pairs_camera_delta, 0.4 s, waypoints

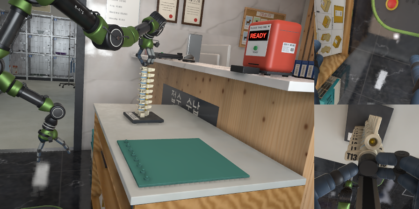R -68 -212 1342, -9 98 20, 67 20 -72, 23, tips 0 -20 127, 12 21 130, -12 20 131. L -534 260 1293, 13 94 31, -89 24 -38, 126, tips 0 75 145, 12 -74 147, -12 -74 147. Base. Camera 1118, 9 -97 -21

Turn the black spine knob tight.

R: position x=+0 y=-2 z=+1 rotation rx=+0.6 ry=-1.2 rz=+0.0 grip=-20 thumb thumb_x=+0 thumb_y=+15 thumb_z=-8 index index_x=+0 index_y=-13 index_z=-6 middle middle_x=+0 middle_y=-14 middle_z=-7 | L: position x=+0 y=+0 z=+0 rotation rx=+0.1 ry=+0.0 rz=+0.0 | base forward=+0 left=+0 turn_left=+0.0
